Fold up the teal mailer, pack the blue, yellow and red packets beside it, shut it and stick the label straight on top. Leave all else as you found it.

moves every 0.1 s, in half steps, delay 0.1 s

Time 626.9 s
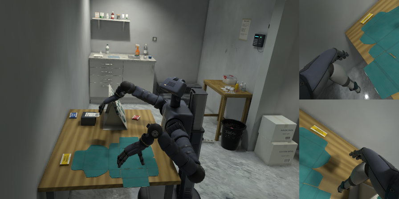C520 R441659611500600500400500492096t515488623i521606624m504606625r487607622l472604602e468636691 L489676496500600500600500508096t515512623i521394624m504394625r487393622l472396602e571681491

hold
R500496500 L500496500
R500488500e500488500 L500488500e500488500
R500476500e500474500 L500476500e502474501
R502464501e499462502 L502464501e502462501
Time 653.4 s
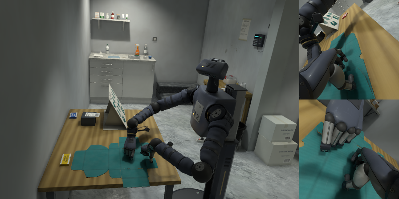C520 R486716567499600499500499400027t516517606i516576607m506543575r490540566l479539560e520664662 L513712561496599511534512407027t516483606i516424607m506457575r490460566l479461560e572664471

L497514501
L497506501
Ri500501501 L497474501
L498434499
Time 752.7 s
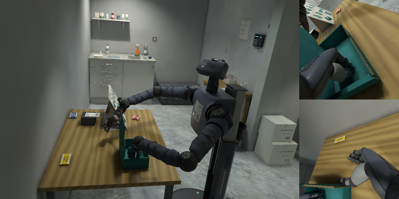C520 R449682601519550415405530496062t515509625i521585625m504586626r488586621l473588609e525640693 L494712554499600501520501402000t512460621i522454624m503452624r487449622l472447609e555656478

R570502483t500499499e518472530 Le501500498
R560502460
R545502438t501493500
R524500425t502491500
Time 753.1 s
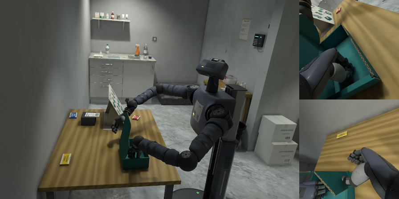C520 R463683598519550415405530497056t513514624i521585625m504586626r488586621l473588609e528635699 L494712554500600500520501402000t512460621i522454624m503452624r487449622l472447609e555655478

R502500420t503491500
R476502426t503494500
R455502435e460500438
R449502455t502499501
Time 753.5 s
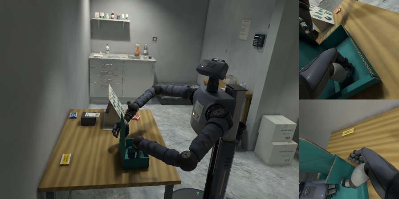C520 R465682583519550415405530496065t514505624i521585625m504586626r488586621l473588609e522635690 L494712554499600501520501402000t512460621i522454624m503452624r487449622l472447609e555655478

R459502476t502501501
R473502490t502503501
Rt502504501
R514502512t502505501
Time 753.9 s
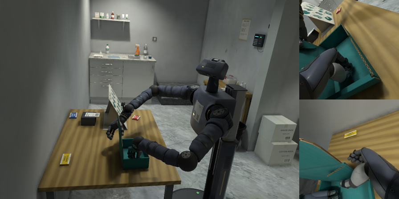C520 R457682577519550415405530496068t515503624i521585625m504586626r488586621l473588609e517636682 L494712554499600501520501402000t512460621i522454624m503452624r487449622l472447609e555655478

R547502534t502505500
R552502560t501505500
R533502579t500505500e545486569
R501504587t499503500
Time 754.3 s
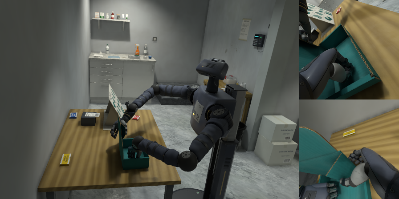C520 R464682584519550415405530496063t517507625i521585625m504586626r488586621l473588609e522635691 L494712554499600501520501402000t512460621i522454624m503452624r487449622l472447609e555655478

R473504585t498500500
R469502563
R482502529
hold
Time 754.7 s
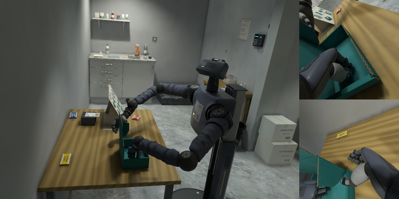C520 R462682601519550415405530496061t515509625i521585625m504586626r488586621l473588609e529634700 L494712554499600501520501402000t512460621i522454624m503452624r487449622l472447609e555655478

hold
hold
R501502503
R524502524
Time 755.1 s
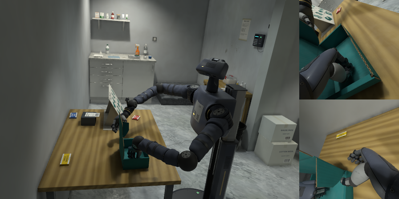C520 R462682601519550415405530496062t515509625i521585625m504586626r488586621l473588609e529635700 L494712554499600501520501402000t512460621i522454624m503452624r487449622l472447609e555655478

R537502545
R505502550
R454502539 Lt500499500
R422504522
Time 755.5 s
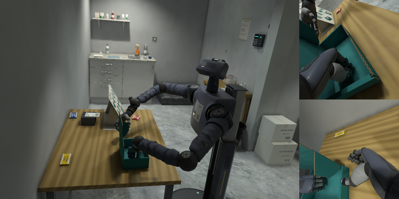C520 R466682609519550415405530496062t515509625i521585625m504586626r488586621l473588609e535634706 L494712554499600501520501402000t512460621i522454624m503452624r487449622l472447609e555655478

R418504506
R420502485e457512450
R426502469
R452500472
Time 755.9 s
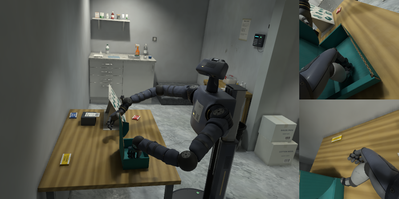C520 R450683611520550415405530496062t515509625i521585625m504586626r488586621l473588609e529639698 L494712554499600501520501402000t512460621i522454624m503452624r487449622l472447609e555655478

hold
hold
R499502502 Lm500497502
hold
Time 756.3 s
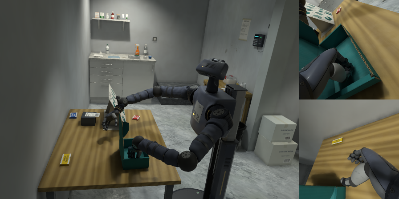C520 R444682608519550415405530496062t515509625i521585625m504586626r488586621l473588609e524640693 L494712554499600501520501402000t512460621i522454624m503452624r487449622l472447609e555655478

hold
R502502483
R510502469
R513502459
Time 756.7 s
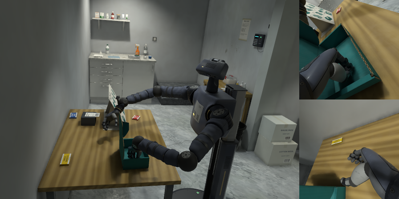C520 R444682607519550415405530496062t515509625i521585625m504586626r488586621l473588609e524639693 L494712554499600501520501402000t512460621i522454624m503451624r487449622l472447609e555655478

R517502464
R537502481 Li500497501
R559504500
R568502496e523468537
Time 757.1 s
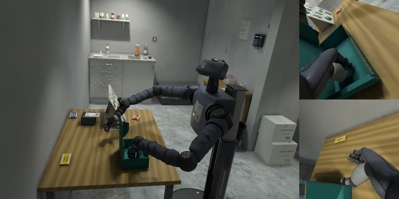C520 R450683600519550416405530496062t515509625i521585625m504586626r488586621l473588609e524638693 L494712554500600501520501402000t512460621i522454624m503451624r487449622l472447609e555655478

R567500477
R553502451
R535502435
R512502427
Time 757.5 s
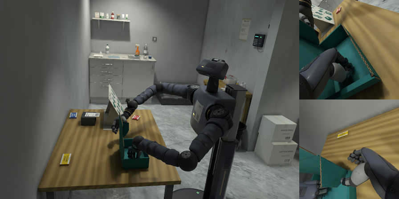C520 R464683596519550415404529496062t515509625i521585625m504586626r488586621l473588609e527631698 L494712554499600501520501402000t512460621i522454624m503451624r487449622l472447609e555655478

R491502427
R468502433
R450502444t501499499 Lt500498500
R454502464e474498452
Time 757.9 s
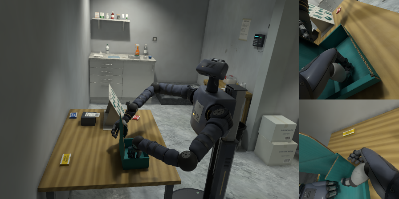C520 R463682581519550415405530496062t514509625i521585625m504586626r488586621l473588609e520631688 L494712554500600501520501402000t512460621i522454624m503451624r487449622l472447609e555655478

R464502483
Rt502501500
R496502503
R527502521t503503501
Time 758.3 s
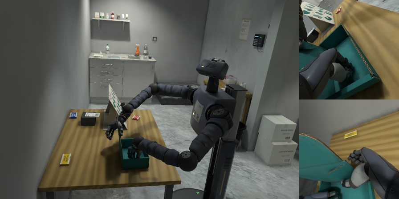C520 R456683577520550416405530496065t514506624i521585625m504586626r488586621l473588609e516632681 L494712554499600501520501402000t512459621i522453624m503451624r487449622l472447609e555655478

R551502545t503503501
R546502570t502504501
R521502584500500500500e542486566
R490504587t499502500e538498552
